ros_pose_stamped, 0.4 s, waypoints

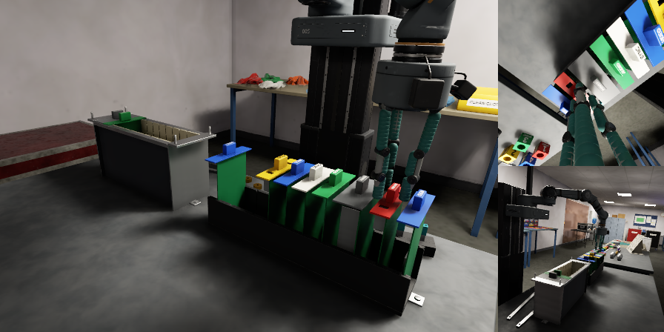R 551 368 190, 0 -1 -100, 0 -100 1, 32. Base. Camera 1069 476 408, -74 -57 -36, -62 79 2
pose: {position: {x: 0.5505, y: 0.3683, z: 0.1903}, orientation: {x: 1.000, y: -0.001, z: -0.001, w: 0.003}}
gripper: {position: 0.0316}
base: {forward: 0.0000, left: 0.0000, turn_left: 0.000}

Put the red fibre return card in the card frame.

pose: {position: {x: 0.5506, y: 0.3684, z: 0.1903}, orientation: {x: 1.000, y: -0.001, z: -0.001, w: 0.003}}
gripper: {position: 0.0000}
